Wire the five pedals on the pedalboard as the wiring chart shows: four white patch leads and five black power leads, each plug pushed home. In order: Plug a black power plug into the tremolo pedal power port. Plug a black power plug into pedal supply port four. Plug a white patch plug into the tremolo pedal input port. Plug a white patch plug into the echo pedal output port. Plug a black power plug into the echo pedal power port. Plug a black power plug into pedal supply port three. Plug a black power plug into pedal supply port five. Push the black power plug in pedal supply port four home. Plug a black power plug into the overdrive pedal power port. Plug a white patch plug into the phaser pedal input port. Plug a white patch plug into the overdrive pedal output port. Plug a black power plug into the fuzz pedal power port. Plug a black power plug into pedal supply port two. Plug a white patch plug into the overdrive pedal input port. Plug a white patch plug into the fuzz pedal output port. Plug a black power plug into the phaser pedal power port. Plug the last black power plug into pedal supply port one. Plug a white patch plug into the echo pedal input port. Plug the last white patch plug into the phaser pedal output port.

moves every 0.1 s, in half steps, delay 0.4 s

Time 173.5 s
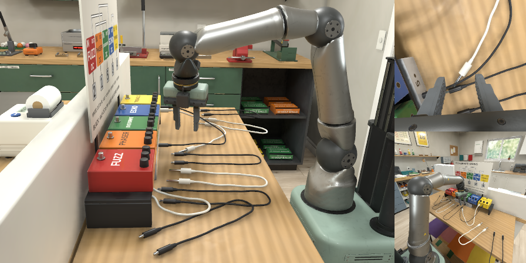C520 R497584480503598521599500486040e583514485

R501500501501464501497
R501500501501464501500
R500502503501464501500
R500502503501464501500
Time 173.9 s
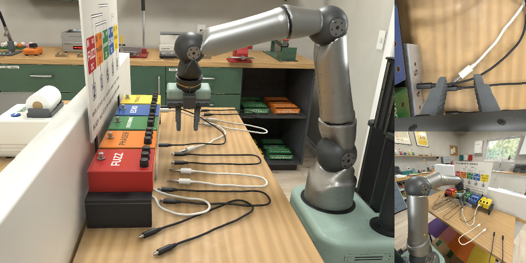C520 R497584480497597522599500513036e586513486

R501502501503464500495
R501500501503466500500
R500502503501466501500
R500502503501464501500
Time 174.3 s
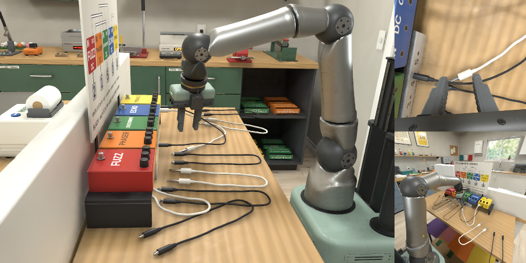C520 R497585481490597522591500540033e590512488

R501502501501464501495
R501500501501464501500
R501500501501464501500
R500502503501464501500
